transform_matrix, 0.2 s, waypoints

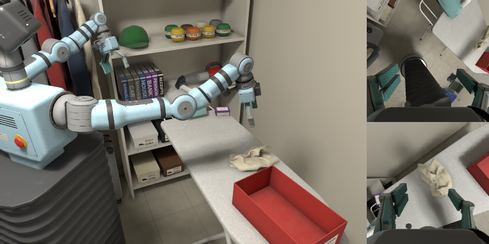R 454 -625 1098, 27 -18 -95, -95 -24 -22, 92. L 520 17 1175, -8 -34 -94, -12 -93 35, 120. Camera -481 -766 1624, 78 36 -52, 40 -92 -3
right matrix: 0.183 -0.946 0.269 0.454 -0.955 -0.236 -0.180 -0.625 0.234 -0.224 -0.946 1.098; gripper: 0.092
left matrix: 0.989 -0.121 -0.082 0.520 -0.142 -0.928 -0.344 0.017 -0.034 0.352 -0.935 1.175; gripper: 0.120

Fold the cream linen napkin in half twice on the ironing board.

right matrix: 0.288 -0.921 0.264 0.452 -0.924 -0.339 -0.177 -0.619 0.252 -0.193 -0.948 1.056; gripper: 0.103
left matrix: 0.989 -0.121 -0.082 0.520 -0.143 -0.928 -0.344 0.017 -0.035 0.352 -0.935 1.175
